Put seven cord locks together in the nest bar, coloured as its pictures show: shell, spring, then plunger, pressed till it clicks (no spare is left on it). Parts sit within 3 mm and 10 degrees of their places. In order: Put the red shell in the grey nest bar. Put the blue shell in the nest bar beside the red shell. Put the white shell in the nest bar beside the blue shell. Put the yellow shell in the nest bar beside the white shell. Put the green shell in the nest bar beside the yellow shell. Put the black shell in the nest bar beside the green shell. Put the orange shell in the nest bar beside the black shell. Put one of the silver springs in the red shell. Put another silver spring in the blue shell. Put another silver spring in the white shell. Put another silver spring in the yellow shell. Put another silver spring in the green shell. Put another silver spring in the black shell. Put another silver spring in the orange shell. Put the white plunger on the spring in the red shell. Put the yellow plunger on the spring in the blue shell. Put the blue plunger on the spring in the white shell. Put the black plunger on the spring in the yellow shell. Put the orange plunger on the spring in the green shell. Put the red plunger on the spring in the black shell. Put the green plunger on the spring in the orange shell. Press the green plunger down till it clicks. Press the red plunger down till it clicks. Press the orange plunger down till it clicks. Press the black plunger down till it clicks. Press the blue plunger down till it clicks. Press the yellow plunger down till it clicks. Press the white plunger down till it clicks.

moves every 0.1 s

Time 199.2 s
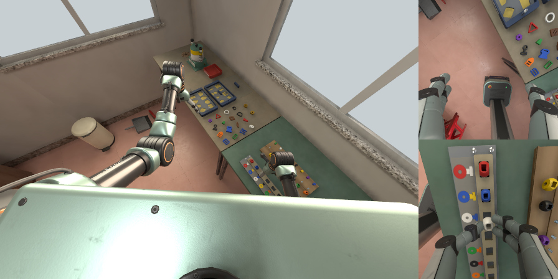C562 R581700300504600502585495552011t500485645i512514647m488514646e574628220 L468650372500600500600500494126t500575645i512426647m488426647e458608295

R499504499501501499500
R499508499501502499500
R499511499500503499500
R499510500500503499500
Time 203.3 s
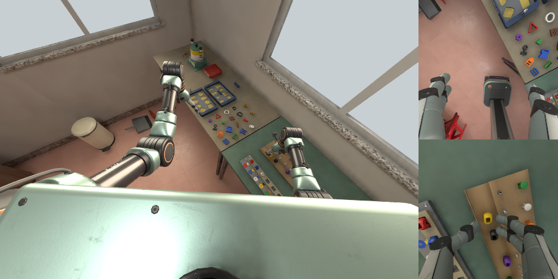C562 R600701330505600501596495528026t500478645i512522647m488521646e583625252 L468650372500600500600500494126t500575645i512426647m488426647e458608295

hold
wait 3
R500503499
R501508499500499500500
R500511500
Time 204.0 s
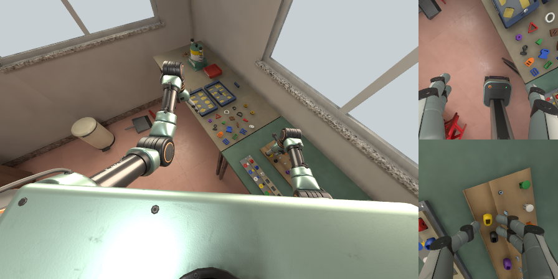C562 R600704330505600501596495529026t500478645i512522647m488521646e583625253 L468650372500600500600500494126t500575645i512426647m488426647e458608295

R500512500500499500500
R500508499
R500504499
hold
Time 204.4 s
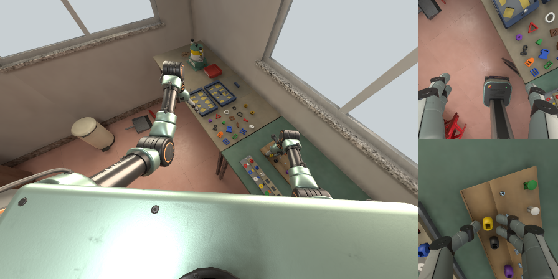C562 R600707330505600501595495530026t500478645i512522647m488521646e582625254 L468650372500600500600500494126t500575645i512426647m488426647e458608295

hold
hold
Rt500505500i500494500m500495500
hold
Ri500494500
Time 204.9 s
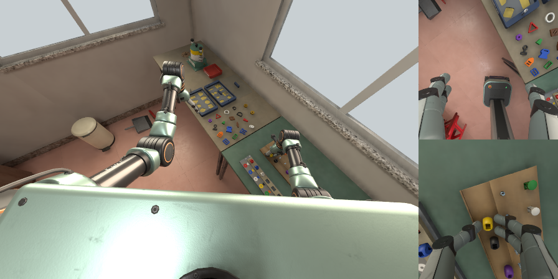C562 R600707330505600501595495530018t500482645i512517647m488517646e582625254 L468650372500600500600500494126t500575645i512426647m488426647e458608295

Rt500505500i500495499m500495500
Rt500501500i500498499m500499500
Rt500505499i500496499m500497499
Rt500505498i500495499m500496499
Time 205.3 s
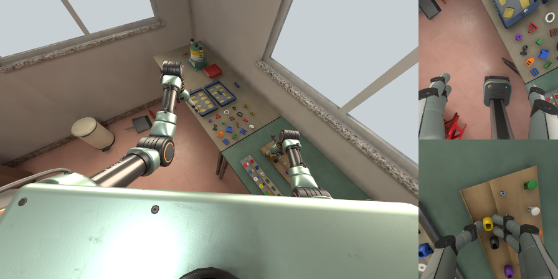C562 R600707330505600501595495530013t500484645i512514646m488515646e582625254 L468650372500600500600500494126t500575645i512426647m488426647e458608295

Rt500506498
R499495499i500495498m500496499
R499488499
R498482493501498500500i500494498
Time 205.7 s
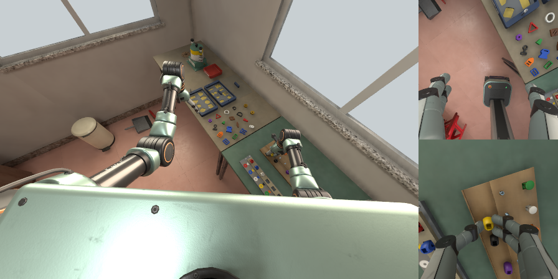C562 R600704330505600502595495530011t500485645i512514646m488514646e583625253 L468650372500600500600500494126t500575645i512426647m488426647e458608294

R495480484501497500500t500505498
R490484469500494500500
R485491456500492500500
R483497448500490500500
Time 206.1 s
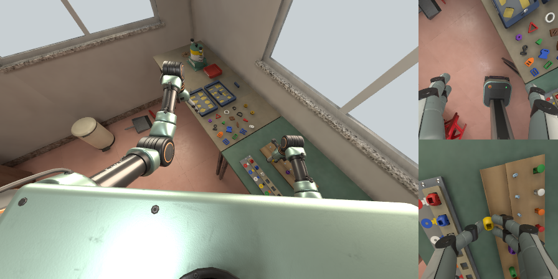C562 R596699319505600503593495537011t500485645i512514647m488514646e584627239 L468650372500600500600500494126t500575645i512426647m488426647e458608294

R482500445500490500500
R484500449500491500500
R485500454499492500500
R488500464499494500500
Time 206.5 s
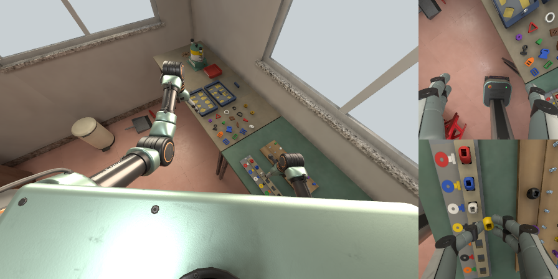C562 R589700296505600503586494550011t500485645i512514647m488514646e584625218 L468650372500600500600500494126t500575645i512426647m488426647e458608295

R491501473
R494502483500499500500
R496502491
R498501495
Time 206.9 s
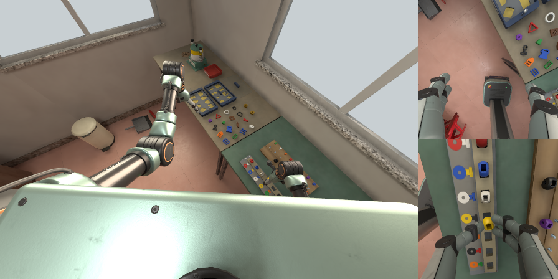C562 R587701290505600503585494552011t500485645i512514647m488514646e583624211 L468650372500600500600500494126t500575645i512426647m488426647e458608295

hold
hold
hold
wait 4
R499503499500502498500
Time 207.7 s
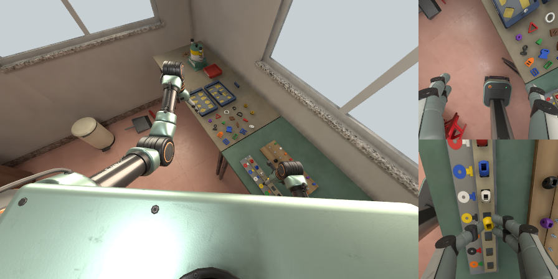C562 R587701290505600503585495552011t500485645i512514647m488514646e583624210 L468650372500600500600500494126t500575645i512426647m488426647e458608295

R498507499500505497500
R498510499500507496500
R498511499500506496500
R499508499500504497500
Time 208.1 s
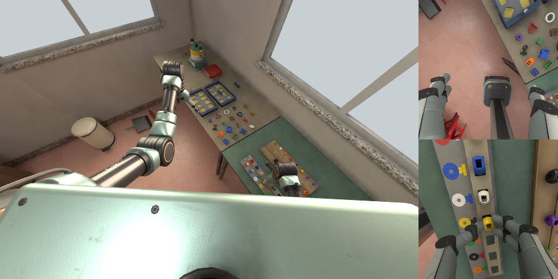C562 R586705290510599502589490544011t500485645i512514647m488514646e578625212 L468650372500600500600500494126t500575645i512426647m488426647e458608295

R499504499
hold
hold
hold
Rt500502499i500497499m500498499
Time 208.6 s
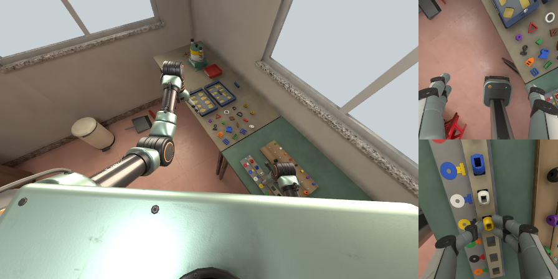C562 R586706290511599502589489544011t500485645i512514647m488514646e577626212 L468650372500600500600500494126t500575645i512426647m488426647e458608295

Rt500500501i500499500m500499500
Rt500499500i500502500m500502500
Rt500498500i500503500m500503500
Rt500496499i500504500m500505500
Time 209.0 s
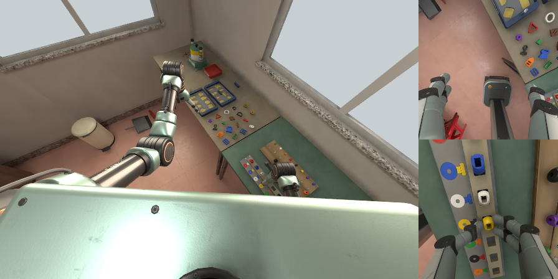C562 R586706290511599502589489544015t500483645i512516647m488515646e577626212 L468650372500600500600500494126t500575645i512426647m488426647e458608295

Rt500494500i500506500m500506500
hold
hold
Rm500502500
hold
